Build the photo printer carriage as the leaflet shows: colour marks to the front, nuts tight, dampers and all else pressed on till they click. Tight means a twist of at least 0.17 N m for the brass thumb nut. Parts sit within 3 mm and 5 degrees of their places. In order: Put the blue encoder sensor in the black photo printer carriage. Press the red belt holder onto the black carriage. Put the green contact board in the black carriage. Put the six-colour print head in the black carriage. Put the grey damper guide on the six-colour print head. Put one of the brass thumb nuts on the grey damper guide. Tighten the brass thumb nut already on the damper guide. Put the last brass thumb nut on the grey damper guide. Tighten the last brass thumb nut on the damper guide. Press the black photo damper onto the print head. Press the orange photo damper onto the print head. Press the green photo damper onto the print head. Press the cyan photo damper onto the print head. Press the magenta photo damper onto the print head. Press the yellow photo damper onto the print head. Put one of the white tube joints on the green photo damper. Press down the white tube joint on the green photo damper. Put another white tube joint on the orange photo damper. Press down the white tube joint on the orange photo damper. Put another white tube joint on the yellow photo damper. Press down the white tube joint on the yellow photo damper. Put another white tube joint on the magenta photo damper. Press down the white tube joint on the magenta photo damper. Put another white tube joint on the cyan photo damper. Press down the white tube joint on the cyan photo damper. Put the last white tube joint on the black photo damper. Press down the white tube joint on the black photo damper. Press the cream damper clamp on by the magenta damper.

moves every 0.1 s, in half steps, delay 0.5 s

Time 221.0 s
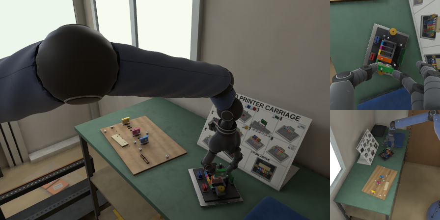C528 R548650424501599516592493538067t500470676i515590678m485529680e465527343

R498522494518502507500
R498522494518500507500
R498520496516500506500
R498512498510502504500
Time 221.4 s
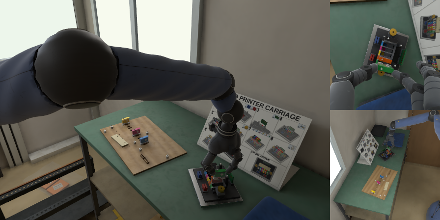C528 R548652424500598519593493537067t500470676i515590678m485529680e465529342

R496504498
R496498496
R498496494496500498500
R502498498
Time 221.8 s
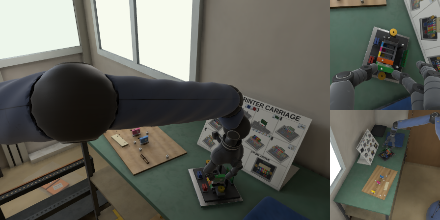C528 R549657423495595532593493535067t500470676i515590678m485529680e465538333

R502500504494498498500
R496504508486500492500
R490504512480500487500
R492500510484500490500
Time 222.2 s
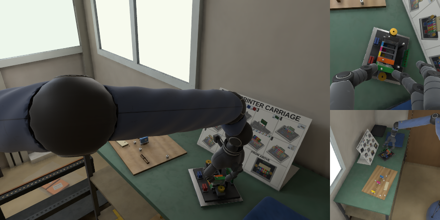C528 R549659422494594534594493534067t500470676i515590678m485529680e465542330

hold
hold
hold
R496500502498500496500
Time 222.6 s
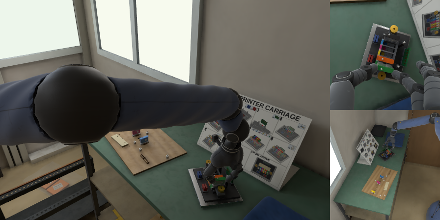C528 R549660423498596527593492535067t500470676i515590678m485529680e466539334

R492504506496500494500
R494506504496500494500
R496506502
R498506500
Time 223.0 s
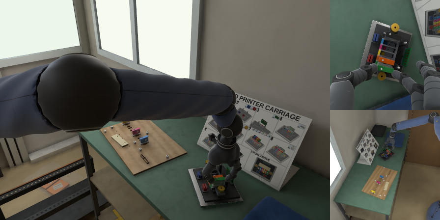C528 R548660423501597522593491536067t500470676i515590678m485529680e466536337

R498506500
hold
hold
R498500500
